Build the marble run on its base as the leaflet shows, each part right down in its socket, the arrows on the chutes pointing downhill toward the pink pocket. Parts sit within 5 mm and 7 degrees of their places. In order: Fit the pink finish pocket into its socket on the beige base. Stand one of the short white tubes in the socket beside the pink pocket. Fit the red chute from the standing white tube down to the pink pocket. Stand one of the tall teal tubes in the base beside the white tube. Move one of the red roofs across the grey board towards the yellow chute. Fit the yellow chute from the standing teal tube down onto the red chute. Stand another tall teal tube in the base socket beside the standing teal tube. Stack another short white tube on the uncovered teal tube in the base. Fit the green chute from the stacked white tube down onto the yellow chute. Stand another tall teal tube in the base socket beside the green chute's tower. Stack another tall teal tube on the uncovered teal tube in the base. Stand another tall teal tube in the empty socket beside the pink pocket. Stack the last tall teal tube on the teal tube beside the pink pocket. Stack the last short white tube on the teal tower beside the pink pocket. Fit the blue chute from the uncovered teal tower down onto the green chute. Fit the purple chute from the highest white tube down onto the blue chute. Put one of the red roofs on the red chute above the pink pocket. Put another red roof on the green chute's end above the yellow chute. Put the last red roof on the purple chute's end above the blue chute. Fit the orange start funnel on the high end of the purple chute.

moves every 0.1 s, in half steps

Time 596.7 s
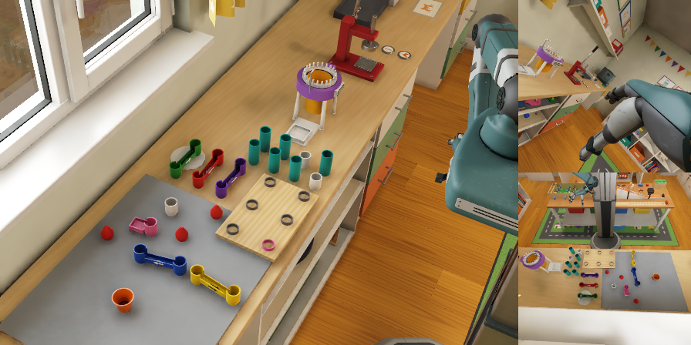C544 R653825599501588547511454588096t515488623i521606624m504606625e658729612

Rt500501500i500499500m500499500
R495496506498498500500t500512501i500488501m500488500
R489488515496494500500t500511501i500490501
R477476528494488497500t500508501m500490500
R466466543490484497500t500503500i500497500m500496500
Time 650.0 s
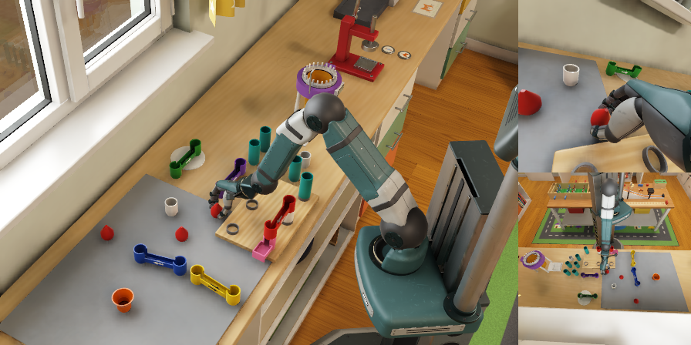C544 R489886601467593482453500588031t515522624i521568625m504568625e555758564

R496448455500492500500
R495454427500486500500i500486496
R493466405500482500500
R492482391500478500500
R490494389500478500500
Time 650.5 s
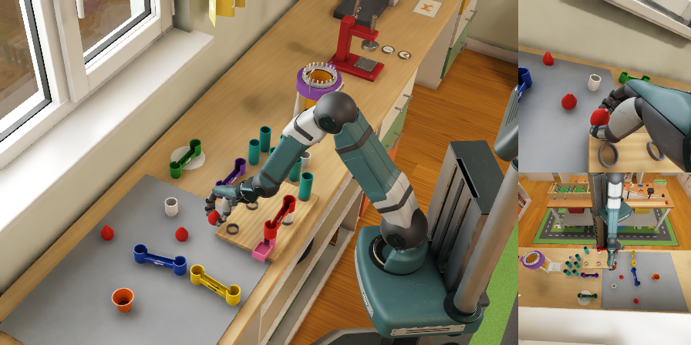C544 R489875585469593479443500582031t516522624i521568625m503568625e559749553

R491506397500478500500
R490512411498482500500
R492514433498486500500
R494512455500490500500
R498508474
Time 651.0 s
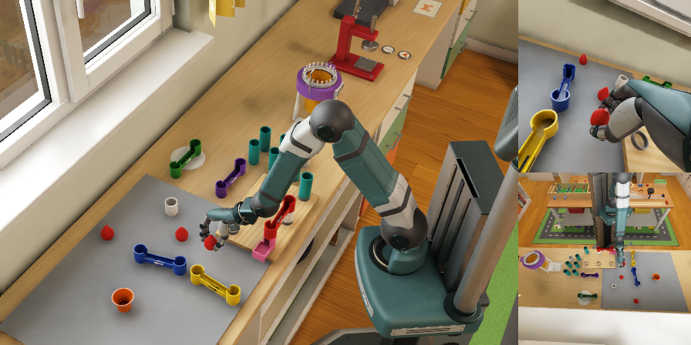C544 R487877563473593474431500572031t516522624i521568625m503568625e556749546

R499504486498498500500
R499502492
Rt500520495
hold
hold
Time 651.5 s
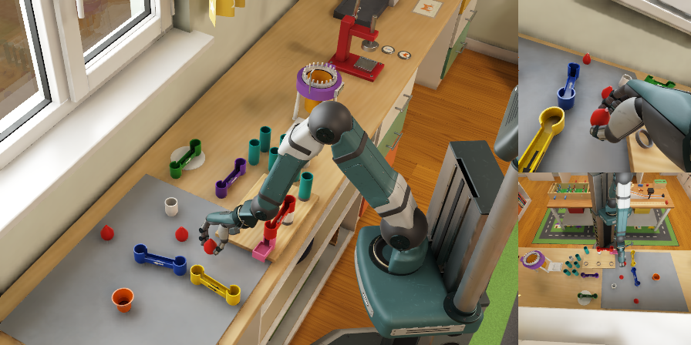C544 R487878560473593473430500571031t515522624i521568625m503568625e555749545

hold
R500516502
R500532504500500498500
R498536504
R498530502
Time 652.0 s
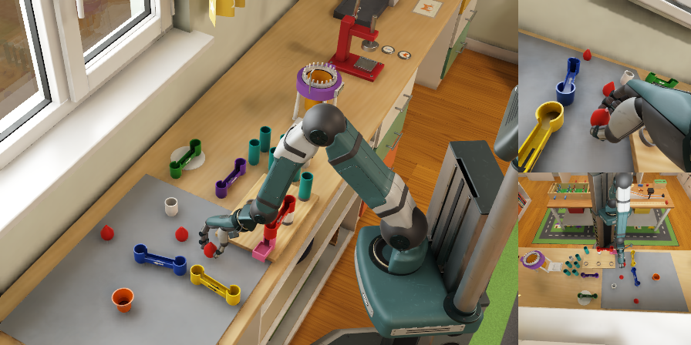C544 R487883560474593473430501571031t515522624i521568625m503568626e551752547

R500522500
R500516500
R502512500
R500508500
hold
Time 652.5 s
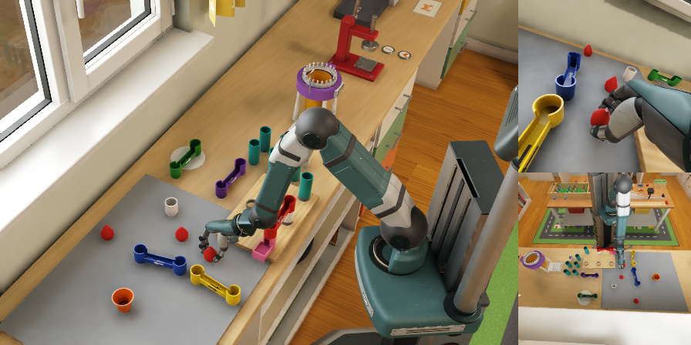C544 R487887560474593473430501571031t515522624i521568625m503568626e548756548

R500500500
hold
hold
R500498500t501510498i499493498m501496498
R500496500t499500500i500499500m500499500
Rt500498500i500502500m500502500
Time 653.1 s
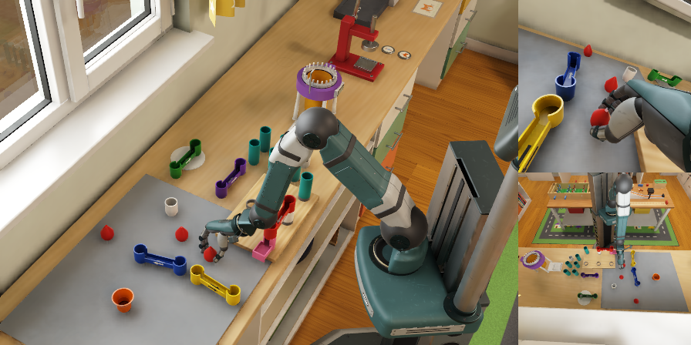C544 R487887560474593473430501571032t515521624i521568625m504568625e549755548

R500494500t500496500i500504500m500505500
R500484500t500491500i500513500m500513500
R500470498502498500500t501478500i500524500m500522500
R497454494507490495500t500483500m500521500
R493444487511478487500m500513500
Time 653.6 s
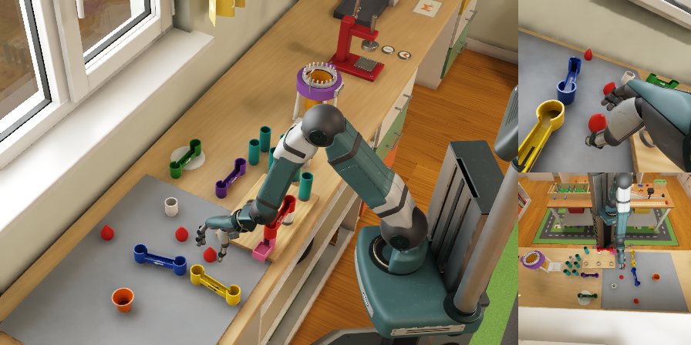C544 R486881560476594474428500569071t515503625i521590626m504588626e553751546

R490448481518466482500
R488458477522458478500
R484466472522454476500
R485472470522452476500
R487476471520452478500
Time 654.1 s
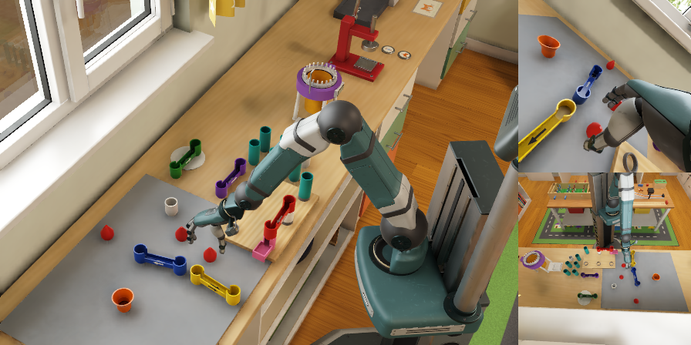C544 R484871555502599489408506538078t515500624i521593625m504593626e560744540

R486478473520452478500
R487482471518452478500
R487486471518450480500
R489486471518450482500
R491486471516450481500
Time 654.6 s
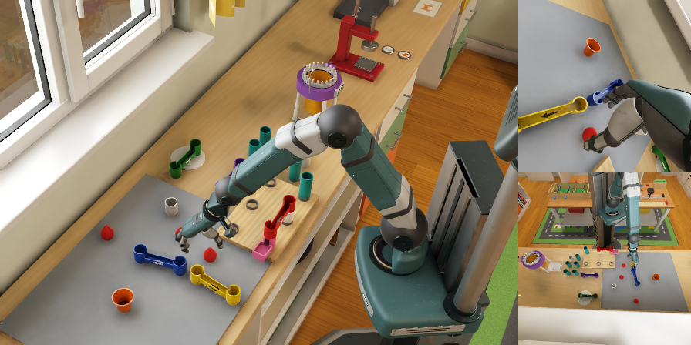C544 R482866549520598509402520501078t515500624i521594625m504593626e559744536

R491488471516448481500
R489492471514448481500
R491494471514448481500
R492494473512448483500
R492494475509454485500
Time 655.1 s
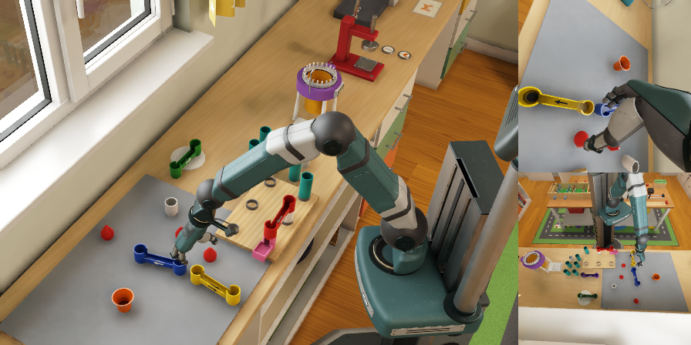C544 R480864543526591534416538461078t515500624i521594625m504593626e555747533

R494496477507460487500
R495500484505470490500
R497500490505480494500
R499500494502488496500
hold
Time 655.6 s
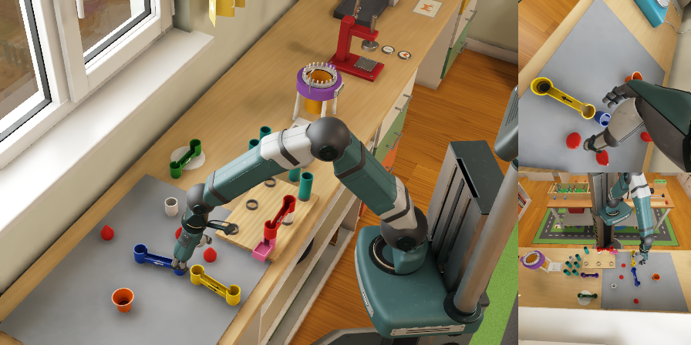C544 R479863539522586546435548441078t515500624i521594625m504593626e553749531

hold
R500500500500500500500
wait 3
R502518500t501505500i500495500m501496499
R502540500
R500560500t500505500m500495500
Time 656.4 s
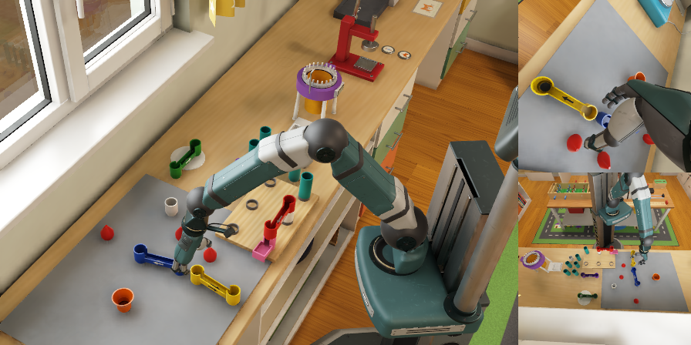C544 R479867539522586546436548441072t515503624i521590625m504590625e551750531

R500568500t500505500i500495500m500495500
R502564498t500505500i500495500m500495500
R502554498t500505500m500495500
R500538498t500505500i500495500m500495500
R498524500t500505500i500495500m500495500
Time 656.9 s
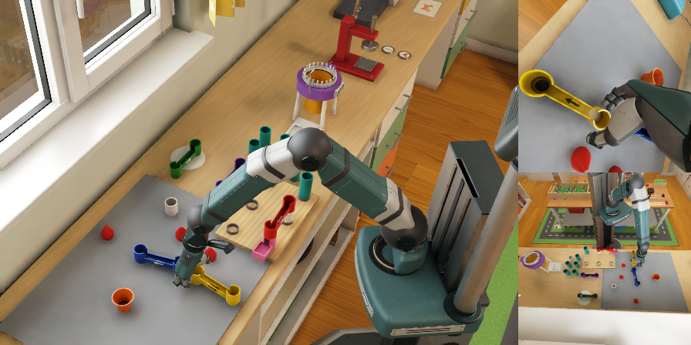C544 R479882539522586546436549441059t515510624i521584625m504583625e543757531

R500512500t500505500i500495500m500495500
R500508500t500504500i500495500m500495500
R500504500t500504500i500495500m500495500
R500504500t500504500i500495500m500495500
Rt500504500i500495500m500495500
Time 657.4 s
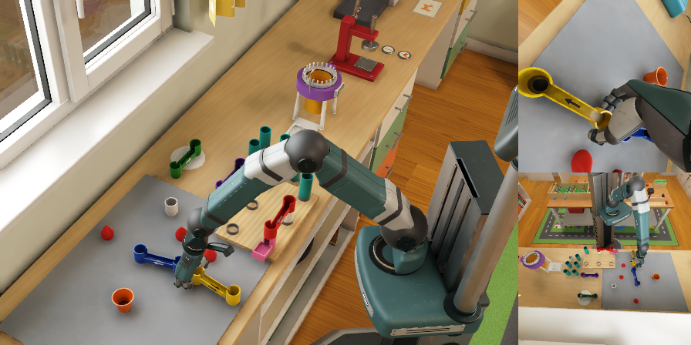C544 R479884539522586546436548441046t515515624i521577626m504577625e542759531

Rt500504500i500495500m500495500
Rt500499500i500499500m500495500
Rm500495500
Rt499500500i500499500m499500500
Rt500508499i500494499m500499499
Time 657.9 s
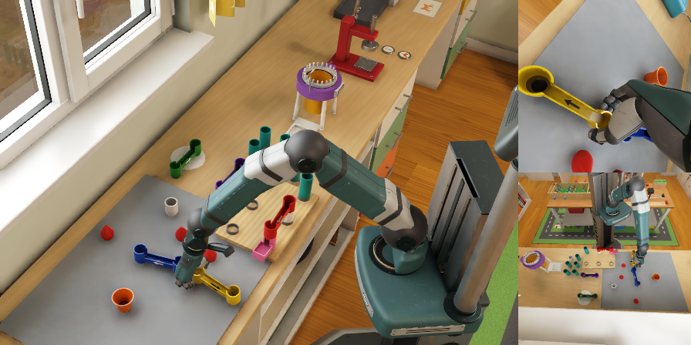C544 R479884539522586546436548441041t515516624i521573626m504570625e542759531

Rt501513498i500491498m500498499
Rt501510499i500494499
R500498500t500509499i499493499m500496499
R500486500t500511499i499492499m500495499
R502468502t501512498i499491498
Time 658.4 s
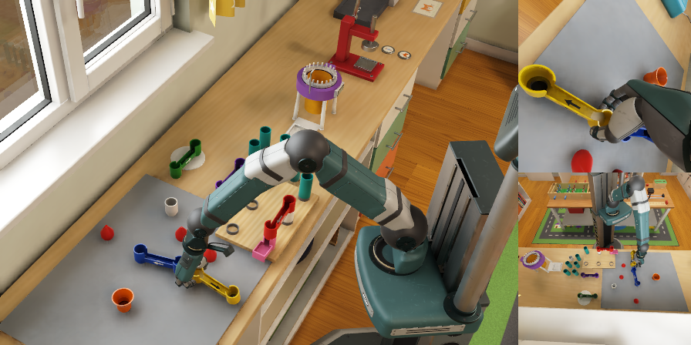C544 R479883539522586546436548441033t515521624i521570625m504570625e543758531

R511448511500506500500t501514498i500490498m501494499
R522432526498512500500t501515497i500489497m501493498
R540426548498520500500
R554428565498528502500
R565436576498534502500t501516496m500492497
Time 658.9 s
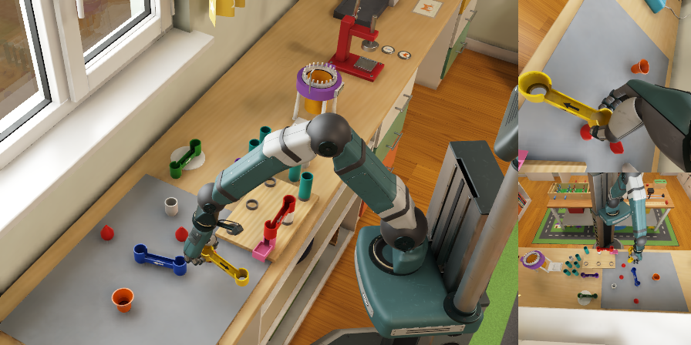C544 R485868546526586543429547447032t515522624i522568625m504569625e555747534

R569444583498538502500t501518496i499488497
R572454587496542502500t501519495
R574460591496544502500
R576464593498544502500m501492498
R578468593498546504500
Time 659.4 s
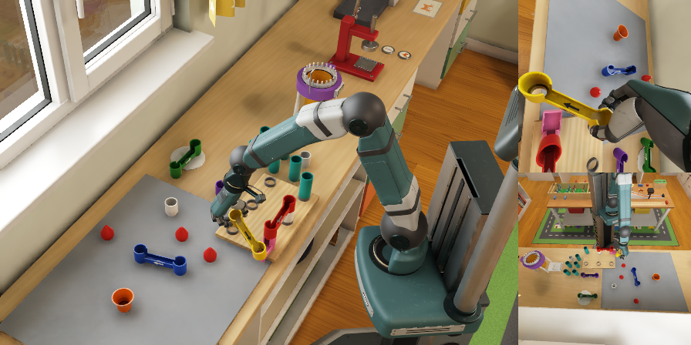C544 R506854569538589527413544478031t515522624i522568625m504569625e573737540

R580474596498548504500
R582476598498548504500
R582480598498550504500
R582484598498552504500
R583490600498552504500
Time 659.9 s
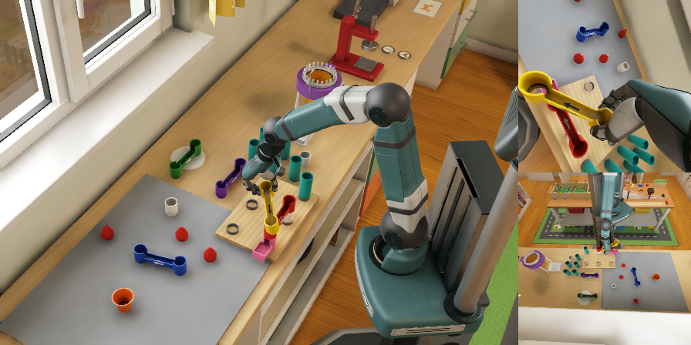C544 R526849591542591507410540518031t515522624i522568625m504569625e585734544

R585492600498550504500
R587498600500550504500
R586502598499550506500
R578508589500546504500
R569510579500538504500
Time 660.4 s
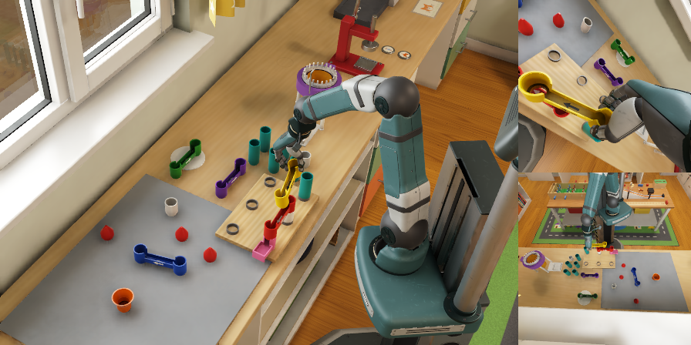C544 R546848614536592487425537555031t515522624i522568625m504569625e591734551

R553510559502528502500
R537510539502518502500
R522506522500510500500
R513504513500504500500
hold
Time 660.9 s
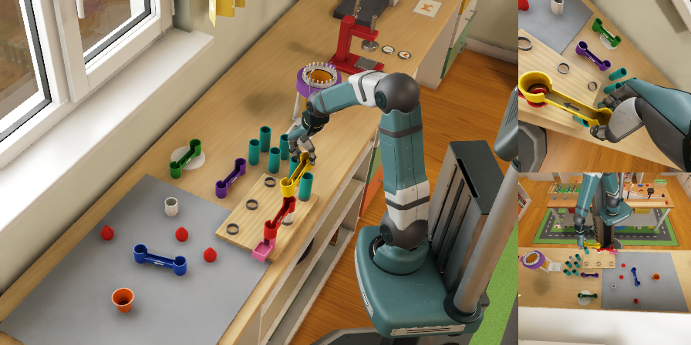C544 R554850623533593482434536566031t515522624i522568625m504569625e592735556

hold
hold
hold
Rt500518496m501491497
hold
hold
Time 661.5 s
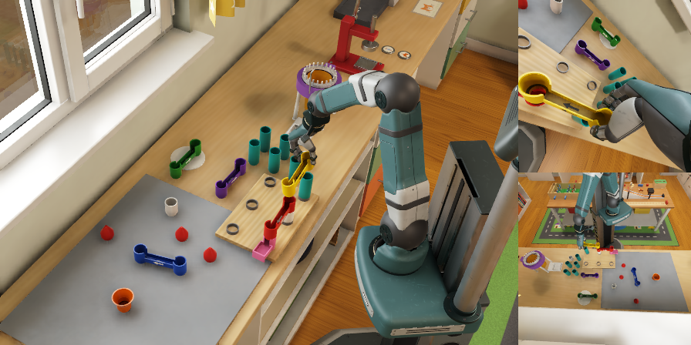C544 R555850623533593482434536566031t515522624i522568625m504569625e592735556

R496516502490498495500
R494530501483494488500
R496532502485494491500
R498524500
R500518498
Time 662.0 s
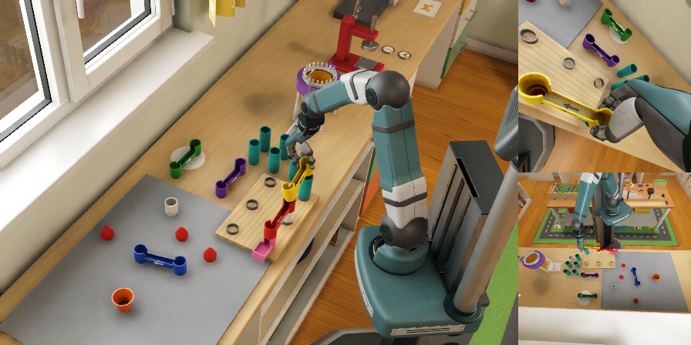C544 R554856623538589475434545560031t515522624i522568625m504569625e588739562

R500518500
R500516502
R502512500500498500500
R502510500500496500500t502519496
R502510500500494500500
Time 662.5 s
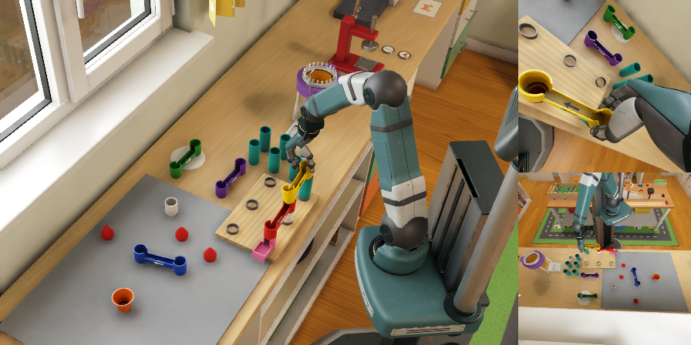C544 R555860624539589476434545560031t515522624i522568625m504569625e587740565

hold
R500502500
R500502500500500500500
hold
Rt502515497i499491498m500493498
Rt501505499i500497499m500498499
Rt500499500i500501500m500501500
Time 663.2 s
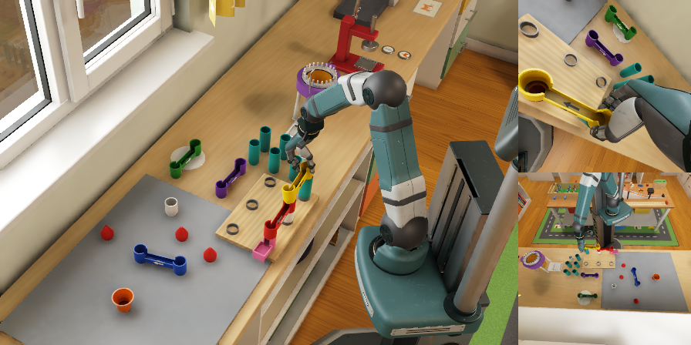C544 R555861624539589477433545559032t515521624i522568625m504569625e587740565

Rt500497500i500503500m500504500
R500500500t500496500i500505500m500505500
Rt500485500i500519500m500516500
Rt500485500i499518500m500516500
Rt500490500i499513500
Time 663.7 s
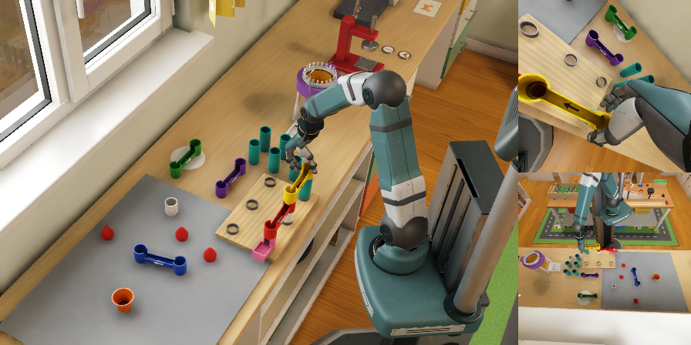C544 R555861624539589477433545559060t515508625i522584626m504583626e587741565

Rt500498500m500505500
hold
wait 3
R502498498
R504494496
R507486495
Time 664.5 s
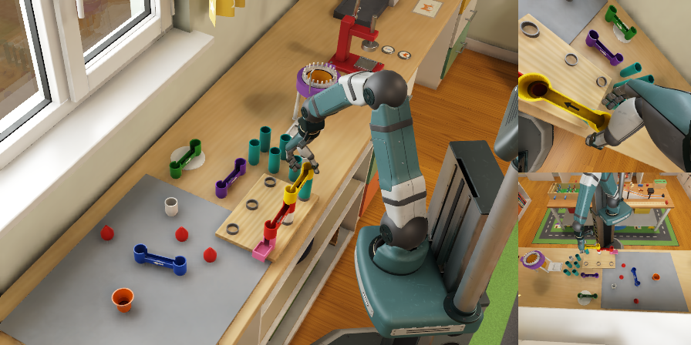C544 R555860623539589477433545559066t515506625i521588625m504588626e587740564

R507480495500502500500
R507476495
R504474496
R502472498
R500470502
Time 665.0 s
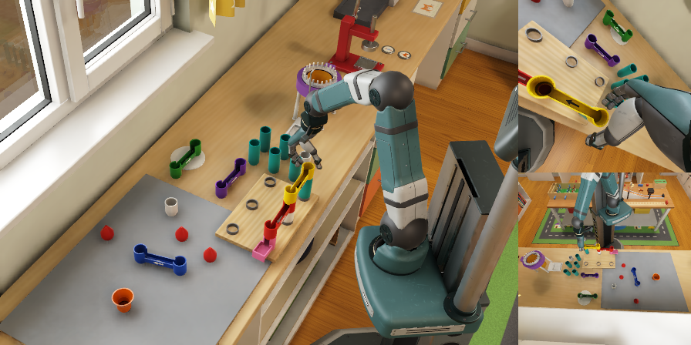C544 R556853622539589476433545559066t515506625i521588625m504588626e589738560

R491462513504504502500
R482460524507508507500
R470480543515514511500
R461504559519520516500
R456522566520522520500
